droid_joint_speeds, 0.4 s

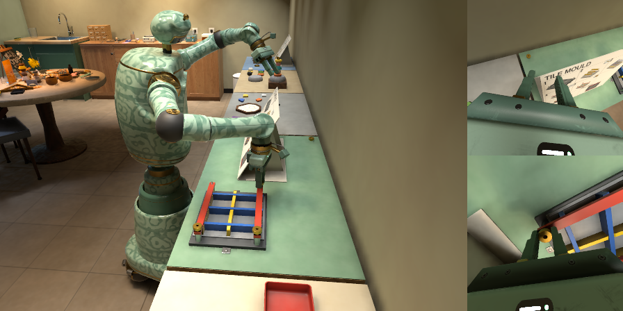R joints 74 86 -75 108 -124 97 20, 405 -469 66, 0 0 -100, -45 -89 0, 25. L joints 121 35 -89 103 -110 75 10, 556 49 333, 47 -43 -77, -67 -74 0, 40. Torso joints 281. Base. Camera 221 -1408 652, 9 89 -45, 99 -11 -2

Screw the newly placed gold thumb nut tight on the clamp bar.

[-0.13, 0.00, 0.14, 0.00, -0.01, 0.01, 2.05, 0.83, 0.00, 0.00, 0.00, 0.00, 0.00, 0.00, 0.00, 0.63, 0.000, 0.000, 0.000, 0.000]
